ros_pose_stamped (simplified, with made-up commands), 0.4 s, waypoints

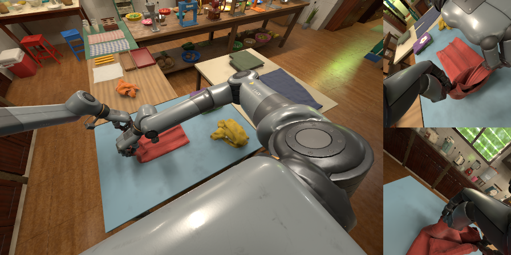R 445 110 132, 1 17 -99, 0 99 17, 0, tips 15 43 121, 24 57 124, 6 57 125, -13 51 121. L 585 109 129, -1 19 -98, 1 98 19, 0, tips 17 -50 118, 24 -56 124, 6 -56 124, -13 -51 121. Base. Camera 113 -32 688, 49 -25 -83, -46 -89 0
right_pose: {position: {x: 0.4446, y: 0.1097, z: 0.1320}, orientation: {x: -0.001, y: 0.997, z: 0.083, w: 0.004}}
right_gripper: {position: 0.0000}
right_thumb: {thumb_x: 0.0154, thumb_y: 0.0431, thumb_z: 0.1214}
right_index: {index_x: 0.0244, index_y: 0.0568, index_z: 0.1245}
right_middle: {middle_x: 0.0056, middle_y: 0.0567, middle_z: 0.1245}
right_ring: {ring_x: -0.0129, ring_y: 0.0509, ring_z: 0.1210}
left_pose: {position: {x: 0.5851, y: 0.1091, z: 0.1290}, orientation: {x: -0.005, y: -0.995, z: -0.097, w: 0.005}}
left_gripper: {position: 0.0000}
left_thumb: {thumb_x: 0.0167, thumb_y: -0.0499, thumb_z: 0.1184}
left_index: {index_x: 0.0243, index_y: -0.0555, index_z: 0.1236}
left_middle: {middle_x: 0.0056, middle_y: -0.0559, middle_z: 0.1238}
left_ring: {ring_x: -0.0130, ring_y: -0.0514, ring_z: 0.1212}
base: {forward: 0.0000, left: 0.0000, turn_left: 0.000}

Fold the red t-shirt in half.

right_pose: {position: {x: 0.4441, y: 0.0649, z: 0.1413}, orientation: {x: 0.000, y: 0.995, z: 0.102, w: 0.005}}
right_thumb: {thumb_x: 0.0206, thumb_y: 0.0690, thumb_z: 0.1082}
right_index: {index_x: 0.0229, index_y: 0.0387, index_z: 0.1161}
right_middle: {middle_x: 0.0056, middle_y: 0.0469, middle_z: 0.1199}
right_ring: {ring_x: -0.0130, ring_y: 0.0508, ring_z: 0.1210}
left_pose: {position: {x: 0.5848, y: 0.0646, z: 0.1387}, orientation: {x: -0.003, y: -0.993, z: -0.119, w: 0.003}}
left_thumb: {thumb_x: 0.0210, thumb_y: -0.0664, thumb_z: 0.1094}
left_index: {index_x: 0.0233, index_y: -0.0398, index_z: 0.1164}
left_middle: {middle_x: 0.0056, middle_y: -0.0473, middle_z: 0.1196}
left_ring: {ring_x: -0.0130, ring_y: -0.0513, ring_z: 0.1212}
